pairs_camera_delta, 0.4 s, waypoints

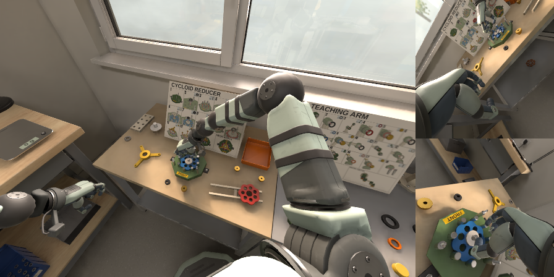R -96 86 705, 6 72 70, -98 -7 16, 21, tips 13 16 90, 14 62 91, 5 36 62, -8 34 55. L -375 209 523, 0 68 74, -37 68 -63, 18, tips 13 -18 91, 14 -61 92, 5 -36 62, -8 -34 55. Base. Head -24 47. Camera 649, 0 -68 -74

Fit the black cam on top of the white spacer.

R: position x=-20 y=+8 z=-21 rotation rx=+0.8 ry=+10.5 rz=+12.8 grip=-1 thumb thumb_x=+1 thumb_y=+1 thumb_z=+1 index index_x=+0 index_y=+0 index_z=+0 middle middle_x=+0 middle_y=+0 middle_z=+1 ring ring_x=+0 ring_y=+0 ring_z=+1 | L: position x=+0 y=+0 z=+0 grip=-1 thumb thumb_x=+0 thumb_y=+0 thumb_z=+0 index index_x=+0 index_y=+0 index_z=+0 middle middle_x=+0 middle_y=+0 middle_z=+0 ring ring_x=+0 ring_y=+0 ring_z=+0 | base forward=+0 left=+0 turn_left=+0.1
